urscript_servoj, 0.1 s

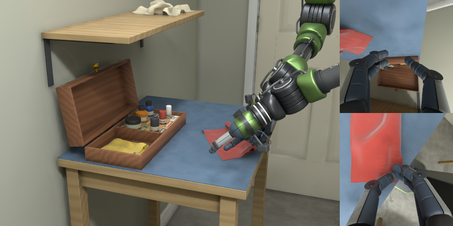R joints -78 -8 82 -38 -65 -136, 226 36 40, 12 -39 -91, -78 -61 15, 0, tips 0 -1 145, 12 0 147, -12 7 149. L joints -11 -42 101 -76 -30 -28, 298 210 87, 63 -29 -72, 43 91 0, 35, tips 0 27 145, 12 -25 147, -12 -25 147. Torso joints 839. Base. Camera 92 1270 559, 30 -90 -33, -95 -31 0
servoj([-1.3593, -0.1339, 1.4281, -0.6681, -1.1273, -2.3703]) # right
rq_move(255) # right
set_thumb([0.000, -0.001, 0.145]) # right
set_index([0.012, 0.000, 0.147]) # right
set_middle([-0.012, 0.007, 0.149]) # right
servoj([-0.1896, -0.7362, 1.7606, -1.3290, -0.5318, -0.4854]) # left
rq_move(184) # left
set_thumb([0.000, 0.027, 0.145]) # left
set_index([0.012, -0.025, 0.147]) # left
set_middle([-0.012, -0.025, 0.147]) # left
set_torso([0.839])
set_base([0.000, 0.000, 0.0000])

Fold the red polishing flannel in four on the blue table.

servoj([-1.3610, -0.1348, 1.4309, -0.6675, -1.1308, -2.3706]) # right
set_thumb([0.000, 0.011, 0.139]) # right
set_index([0.012, -0.010, 0.142]) # right
set_middle([-0.012, -0.008, 0.142]) # right
set_thumb([0.000, 0.026, 0.145]) # left
set_index([0.012, -0.026, 0.147]) # left
